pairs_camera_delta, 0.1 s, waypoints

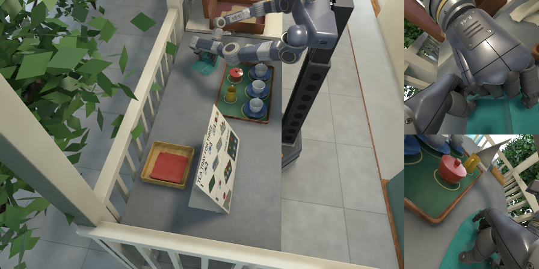R 84 -493 1864, -10 57 82, -16 80 -58, 55, tips 15 -1 124, 15 95 125, 6 43 74, -9 40 66, -22 39 60. L -7 -510 1887, 0 58 82, -19 80 -57, 0, tips 16 -38 123, 17 -54 123, 7 -45 63, -10 -43 56, -22 -42 51. Base. Camera 1270, 0 -57 -82

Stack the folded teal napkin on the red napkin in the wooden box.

R: position x=-1 y=+2 z=+3 thumb thumb_x=+0 thumb_y=+0 thumb_z=+0 index index_x=+0 index_y=+0 index_z=+0 middle middle_x=+0 middle_y=+0 middle_z=+0 ring ring_x=+0 ring_y=+0 ring_z=+0 little little_x=+0 little_y=+0 little_z=+0 | L: position x=+0 y=+1 z=+0 rotation rx=+0.1 ry=-0.1 rz=-0.1 thumb thumb_x=+1 thumb_y=-4 thumb_z=-1 index index_x=+0 index_y=+3 index_z=-1 middle middle_x=+0 middle_y=+1 middle_z=+1 ring ring_x=+0 ring_y=+0 ring_z=+0 little little_x=+0 little_y=+0 little_z=+0 | base forward=+0 left=+0 turn_left=+0.0
